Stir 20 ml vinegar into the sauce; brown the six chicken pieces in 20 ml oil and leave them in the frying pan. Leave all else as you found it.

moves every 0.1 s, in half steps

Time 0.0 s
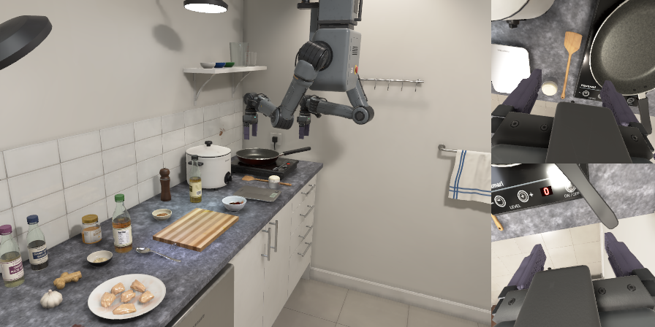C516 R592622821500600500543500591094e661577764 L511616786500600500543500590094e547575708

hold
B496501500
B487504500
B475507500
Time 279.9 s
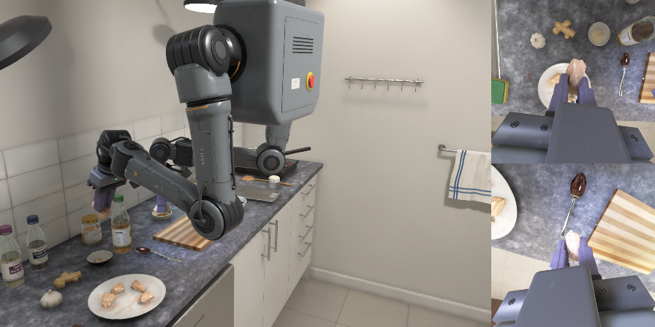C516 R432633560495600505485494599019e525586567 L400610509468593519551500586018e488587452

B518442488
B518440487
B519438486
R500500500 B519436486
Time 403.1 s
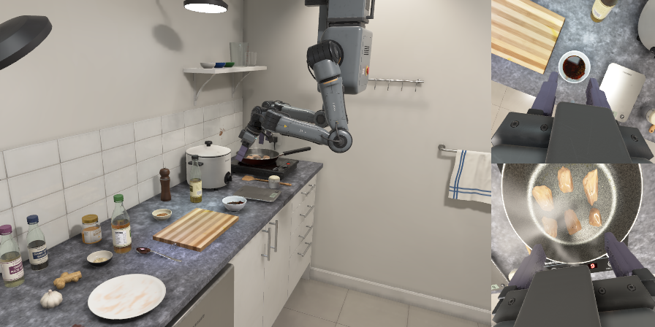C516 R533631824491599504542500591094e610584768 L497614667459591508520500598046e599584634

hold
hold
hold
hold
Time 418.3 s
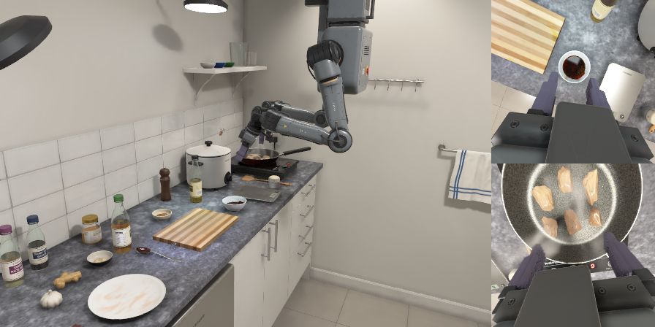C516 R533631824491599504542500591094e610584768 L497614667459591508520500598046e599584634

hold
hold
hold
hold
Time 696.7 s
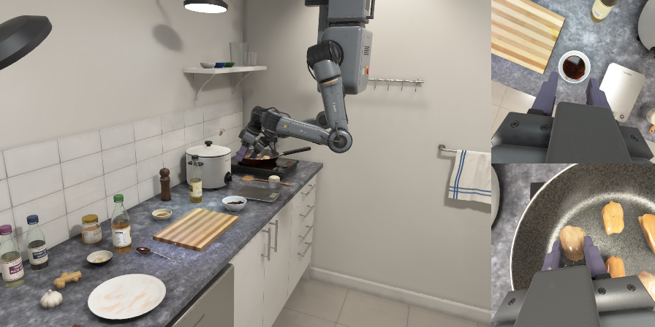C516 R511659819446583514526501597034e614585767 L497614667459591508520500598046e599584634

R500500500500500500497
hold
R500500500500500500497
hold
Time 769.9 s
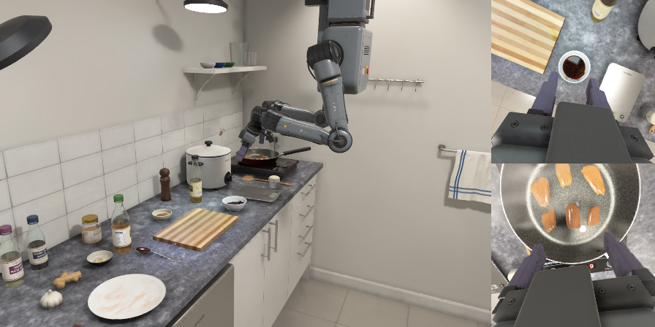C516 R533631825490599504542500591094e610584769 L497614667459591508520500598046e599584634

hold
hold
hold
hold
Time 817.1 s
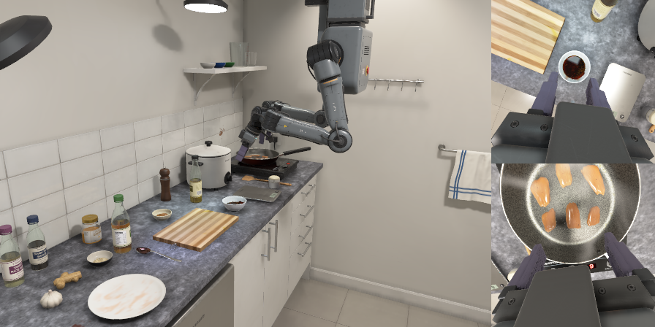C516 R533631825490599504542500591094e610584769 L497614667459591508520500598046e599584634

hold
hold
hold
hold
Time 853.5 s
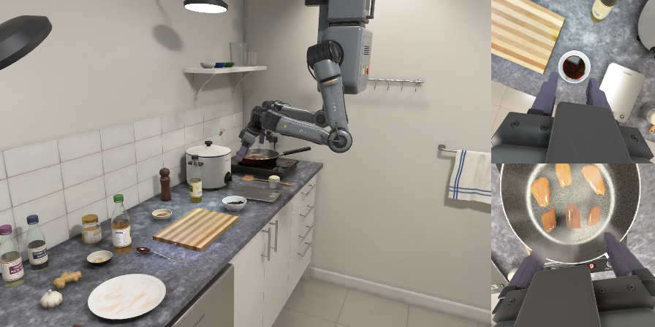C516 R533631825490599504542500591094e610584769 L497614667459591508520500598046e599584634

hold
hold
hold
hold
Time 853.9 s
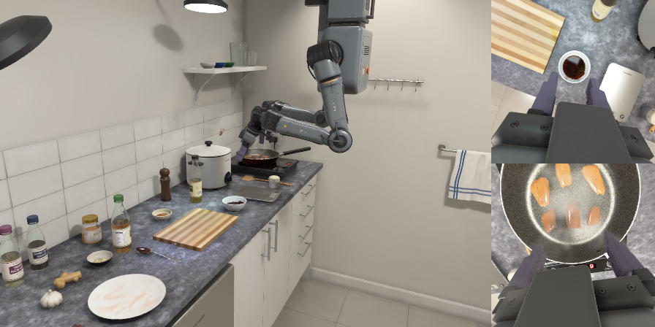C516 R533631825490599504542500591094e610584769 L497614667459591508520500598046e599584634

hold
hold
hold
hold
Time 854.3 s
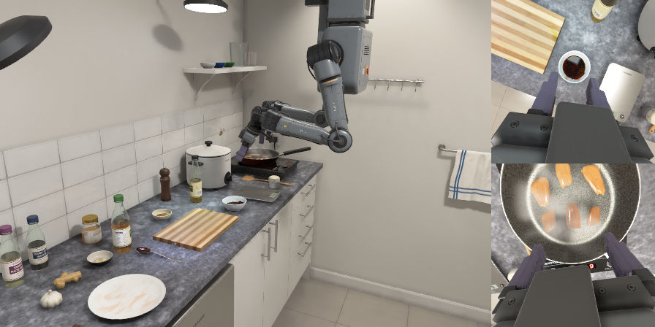C516 R533631825490599504542500591094e610584769 L497614667459591508520500598046e599584634

hold
hold
hold
hold
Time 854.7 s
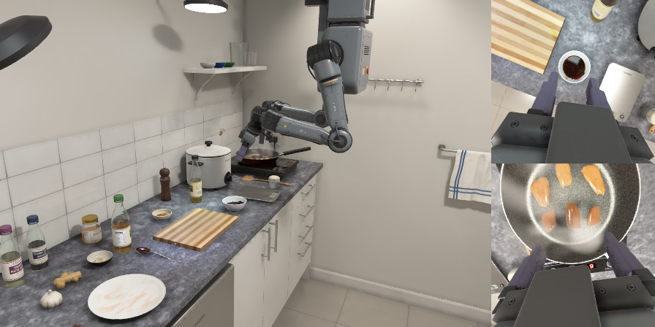C516 R533631825490599504542500591094e610584769 L497614667459591508520500598046e599584634

hold
hold
hold
hold
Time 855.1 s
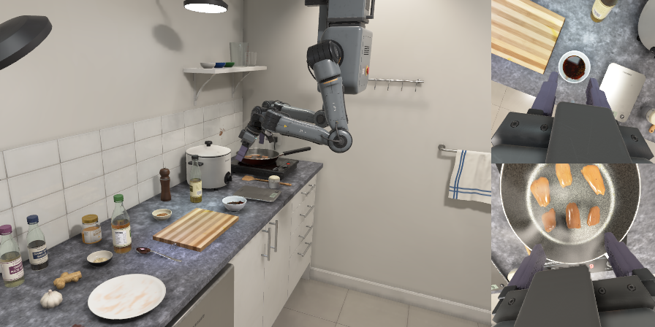C516 R533631825490599504542500591094e610584769 L497614667459591508520500598046e599584634

hold
hold
hold
hold
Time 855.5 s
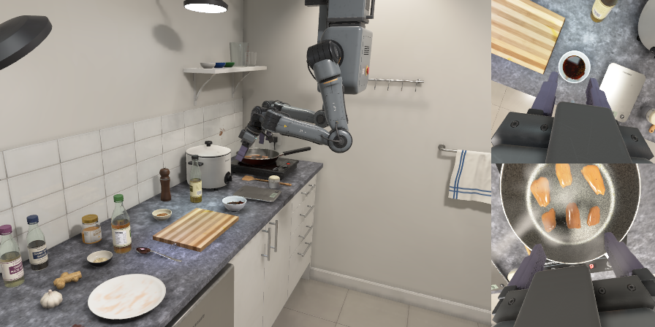C516 R533631825490599504542500591094e610584769 L497614667459591508520500598046e599584634

hold
hold
hold
hold
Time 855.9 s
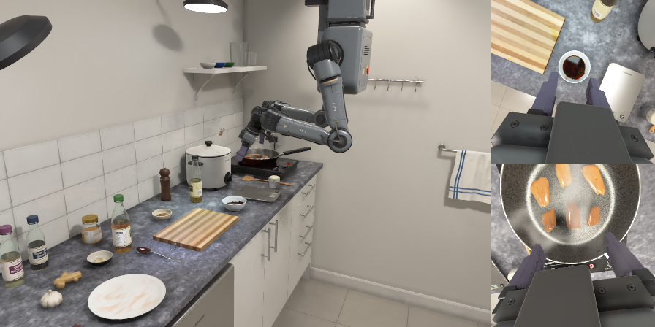C516 R533631825490599504542500591094e610584769 L497614667459591508520500598046e599584634

hold
hold
hold
hold
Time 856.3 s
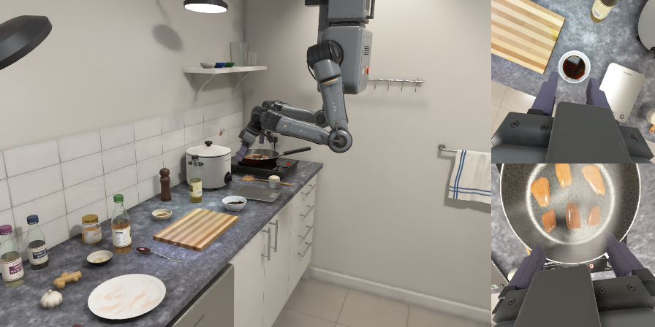C516 R533631825490599504542500591094e610584769 L497614667459591508520500598046e599584634

hold
hold
hold
hold
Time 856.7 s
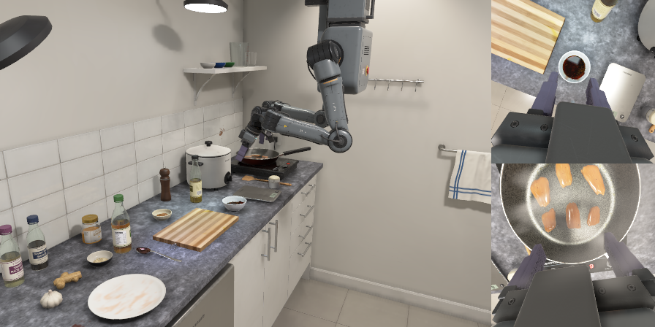C516 R533631825490599504542500591094e610584769 L497614667459591508520500598046e599584634

hold
hold
hold
hold
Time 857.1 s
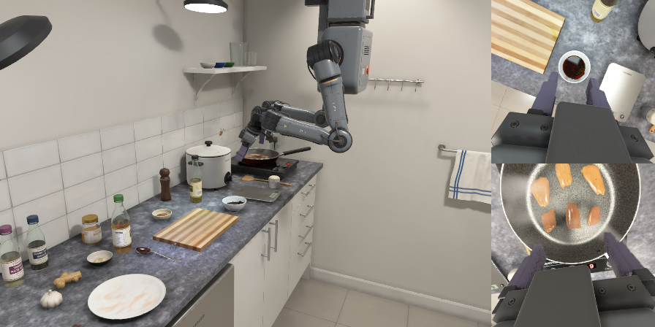C516 R533631825490599504542500591094e610584769 L497614667459591508520500598046e599584634

hold
hold
hold
hold
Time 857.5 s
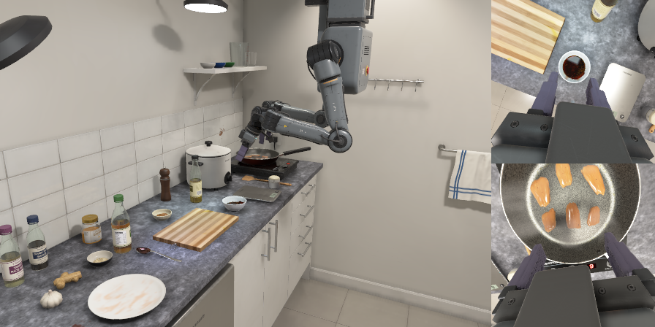C516 R533631825490599504542500591094e610584769 L497614667459591508520500598046e599584634

hold
hold
hold
hold
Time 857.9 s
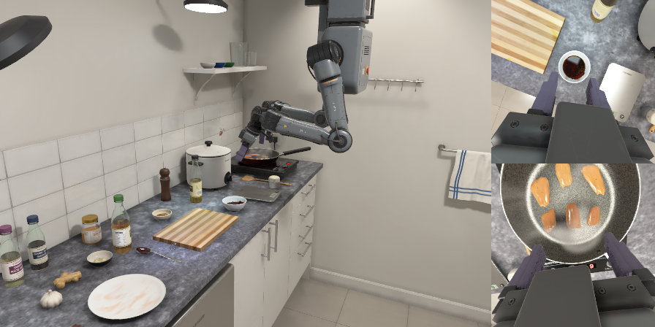C516 R533631825490599504542500591094e610584769 L497614667459591508520500598046e599584634

hold
hold
hold
hold
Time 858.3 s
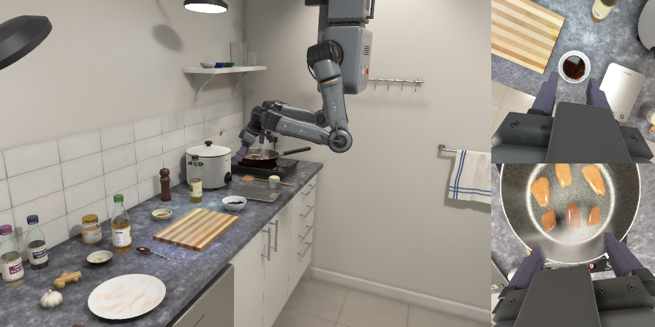C516 R533631825490599504542500591094e610584769 L497614667459591508520500598046e599584634

hold
hold
hold
hold
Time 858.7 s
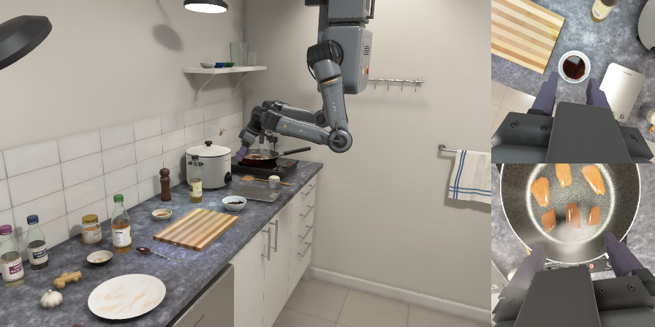C516 R533631825490599504542500591094e610584769 L497614667459591508520500598046e599584634

hold
hold
hold
hold
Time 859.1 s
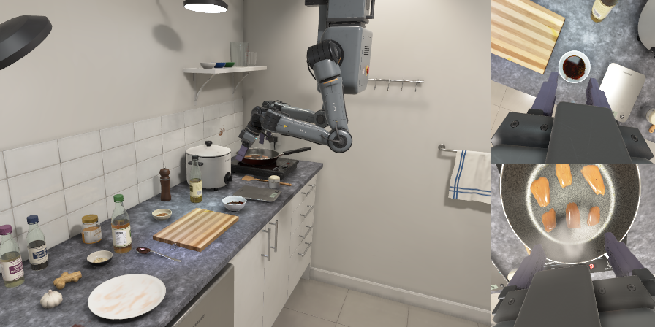C516 R533631825490599504542500591094e610584769 L497614667459591508520500598046e599584634

hold
hold
hold
hold
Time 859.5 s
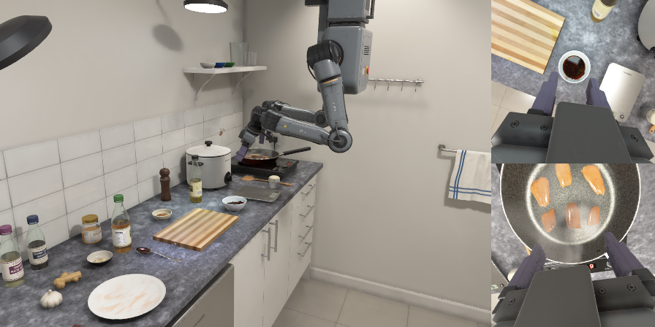C516 R533631825490599504542500591094e610584769 L497614667459591508520500598046e599584634

hold
hold
hold
hold
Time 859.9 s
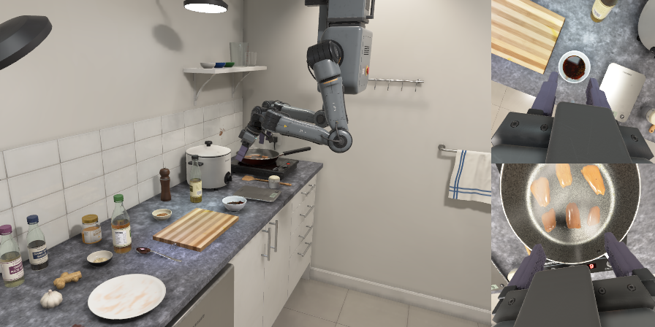C516 R533631825490599504542500591094e610584769 L497614667459591508520500598046e599584634

hold
hold
hold
hold
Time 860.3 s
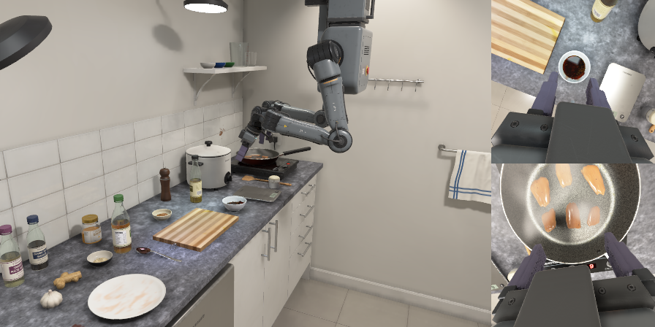C516 R533631825490599504542500591094e610584769 L497614667459591508520500598046e599584634

hold
hold
hold
hold
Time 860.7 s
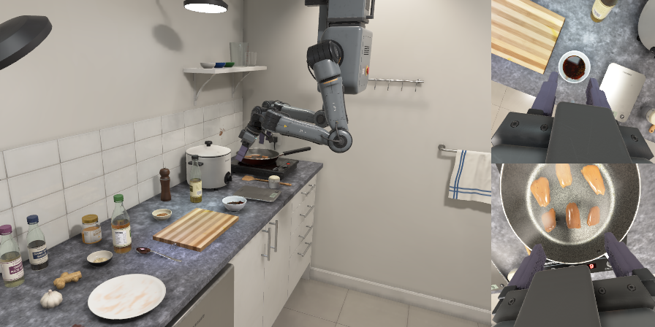C516 R533631825490599504542500591094e610584769 L497614667459591508520500598046e599584634

hold
hold
hold
hold
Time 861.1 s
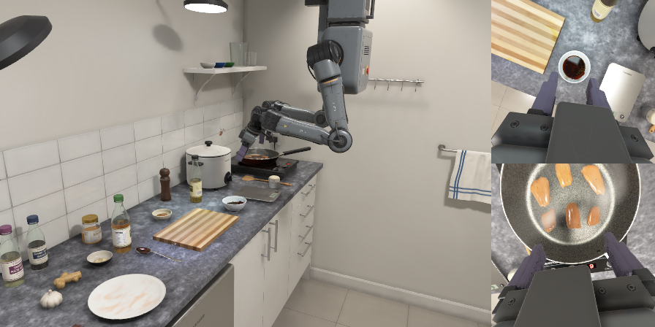C516 R533631825490599504542500591094e610584769 L497614667459591508520500598046e599584634

hold
hold
hold
hold
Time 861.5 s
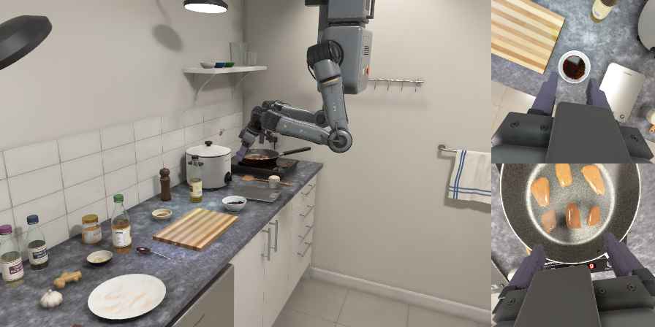C516 R533631825490599504542500591094e610584769 L497614667459591508520500598046e599584634

hold
hold
hold
hold
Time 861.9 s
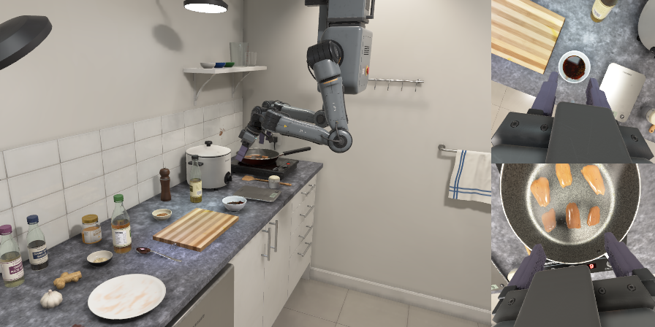C516 R533631825490599504542500591094e610584769 L497614667459591508520500598046e599584634

hold
hold
hold
hold
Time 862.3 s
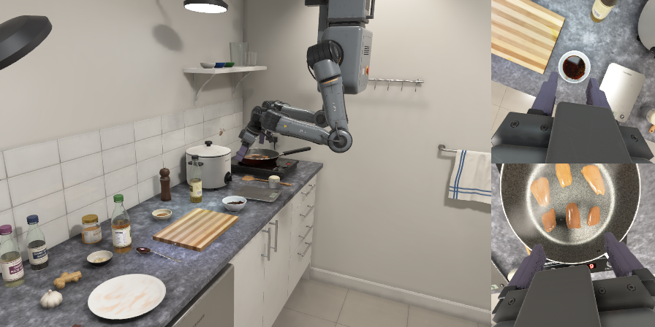C516 R533631825491599504542500591094e610584769 L497614667459591508520500598046e599584634

hold
hold
hold
hold
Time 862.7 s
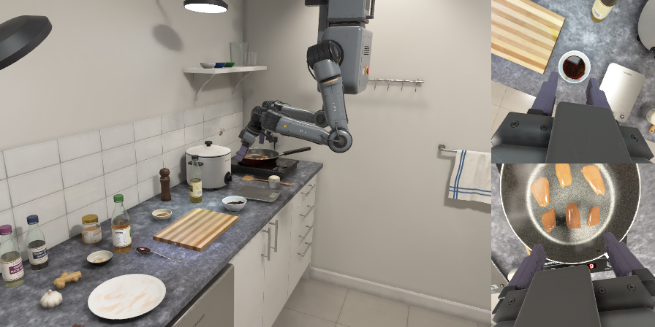C516 R533631825490599504542500591094e610584769 L497614667459591508520500598046e599584634

hold
hold
hold
hold
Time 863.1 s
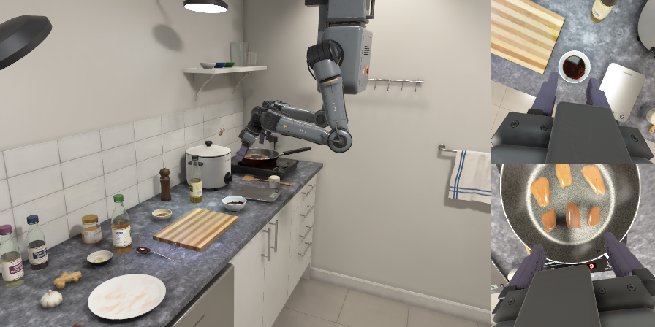C516 R533631825490599504542500591094e610584769 L497614667459591508520500598046e599584634

hold
hold
hold
hold
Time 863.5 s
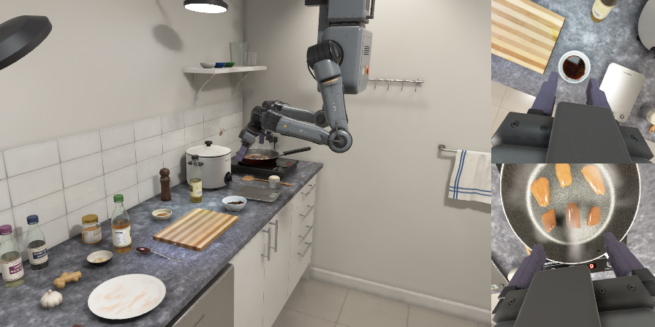C516 R533631825490599504542500591094e610584769 L497614667459591508520500598046e599584634

hold
hold
hold
hold
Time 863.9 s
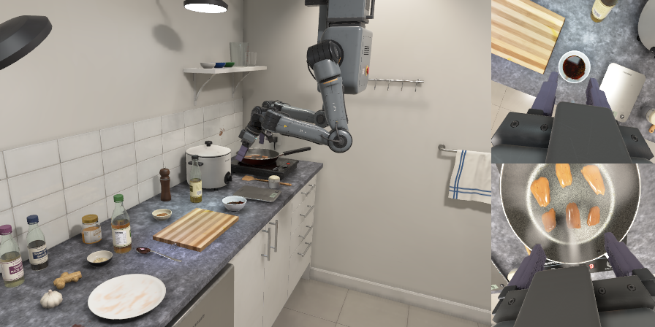C516 R533631825490599504542500591094e610584769 L497614667459591508520500598046e599584634

hold
hold
hold
hold
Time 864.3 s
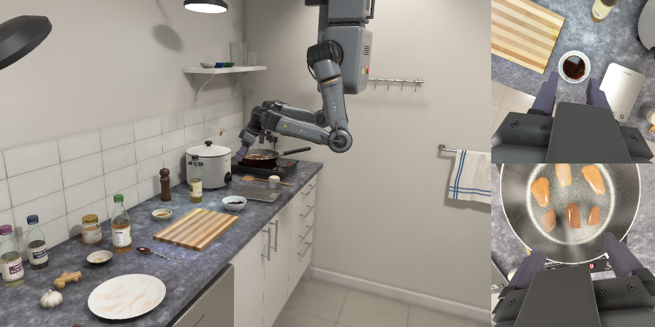C516 R533631825490599504542500591094e610584769 L497614667459591508520500598046e599584634

hold
hold
hold
hold
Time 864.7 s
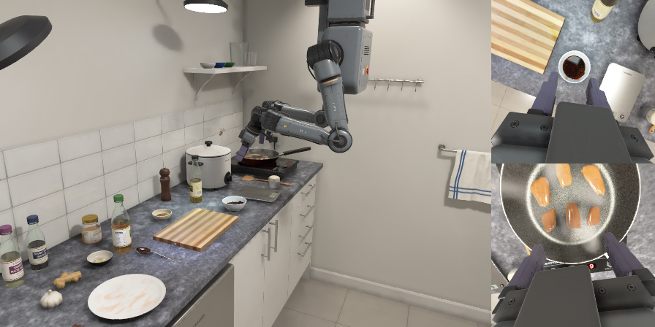C516 R533631825490599504542500591094e610584769 L497614667459591508520500598046e599584634

hold
hold
hold
hold
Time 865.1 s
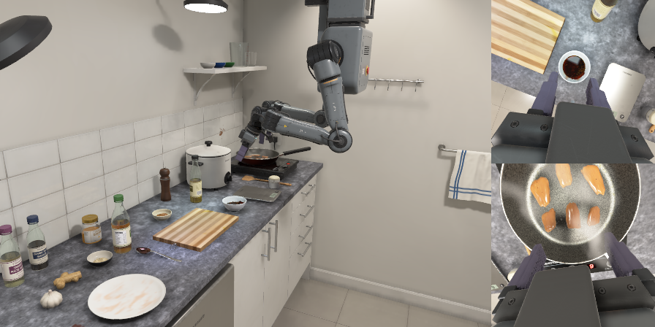C516 R533631825490599504542500591094e610584769 L497614667459591508520500598046e599584634

hold
hold
hold
hold
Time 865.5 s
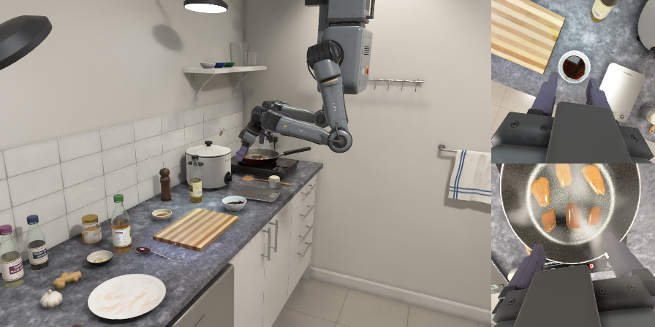C516 R533631825490599504542500591094e610584769 L497614667459591508520500598046e599584634

hold
hold
hold
hold
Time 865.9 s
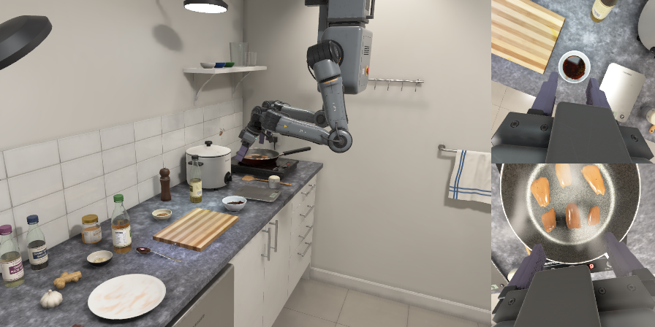C516 R533631825490599504542500591094e610584769 L497614667459591508520500598046e599584634

hold
hold
hold
hold
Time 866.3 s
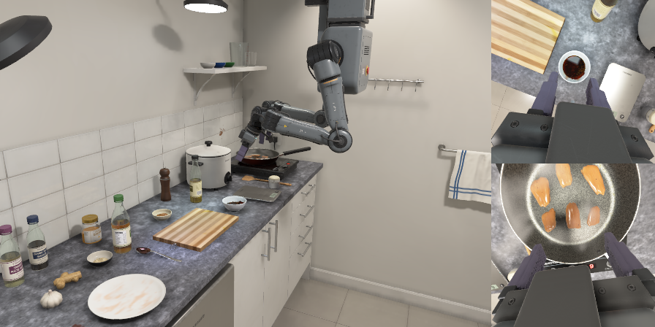C516 R533631825490599504542500591094e610584769 L497614667459591508520500598046e599584634

hold
hold
hold
hold
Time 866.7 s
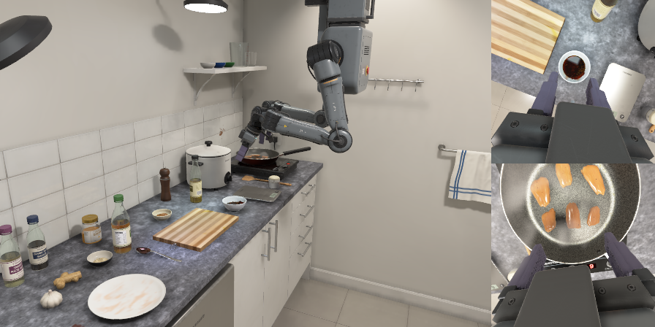C516 R533631825490599504542500591094e610584769 L497614667459591508520500598046e599584634

hold
hold
hold
hold
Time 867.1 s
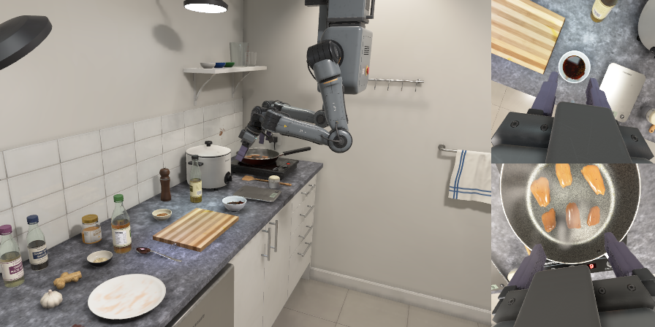C516 R533631825490599504542500591094e610584769 L497614667459591508520500598046e599584634

hold
hold
hold
hold
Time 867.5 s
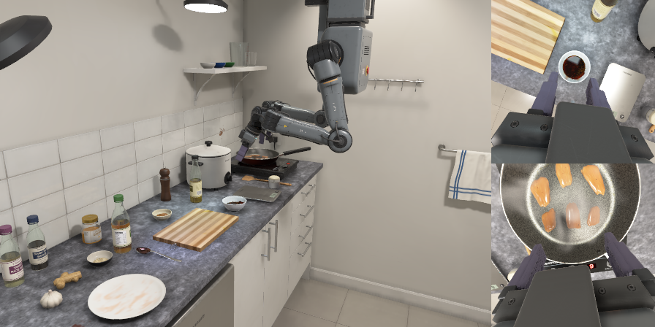C516 R533631825490599504542500591094e610584769 L497614667459591508520500598046e599584634

hold
hold
hold
hold
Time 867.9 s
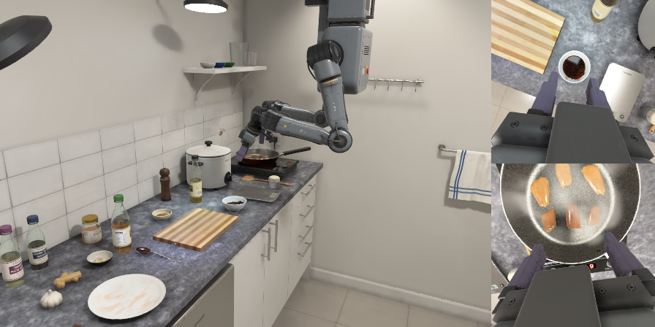C516 R533631825490599504542500591094e610584769 L497614667459591508520500598046e599584634

hold
hold
hold
hold
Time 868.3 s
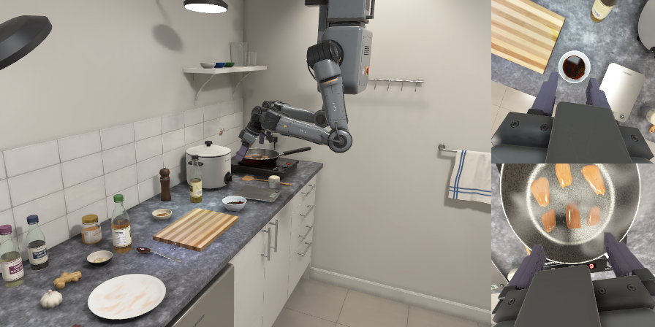C516 R533631825490599504542500591094e610584769 L497614667459591508520500598046e599584634

hold
hold
hold
hold
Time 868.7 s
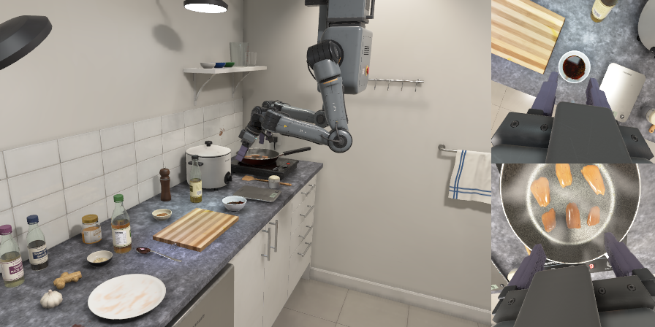C516 R533631825490599504542500591094e610584769 L497614667459591508520500598046e599584634

hold
hold
hold
hold
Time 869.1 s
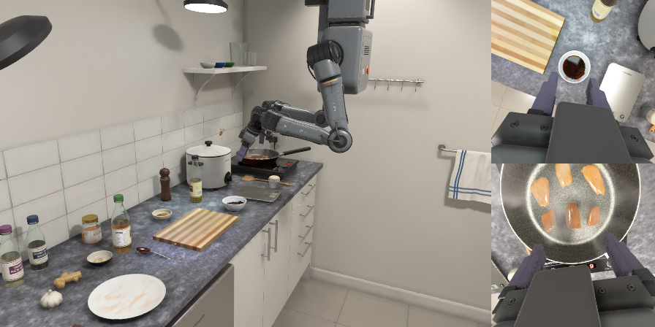C516 R533631825490599504542500591094e610584769 L497614667459591508520500598046e599584634

hold
hold
hold
hold
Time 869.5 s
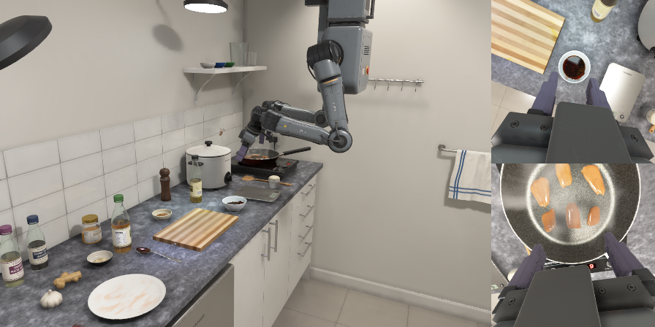C516 R533631825490599504542500591094e610584769 L497614667459591508520500598046e599584634

hold
hold
hold
hold
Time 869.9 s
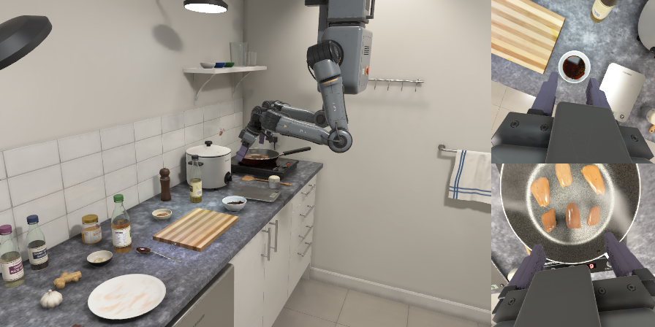C516 R533631825490599504542500591094e610584769 L497614667459591508520500598046e599584634

hold
hold
hold
hold
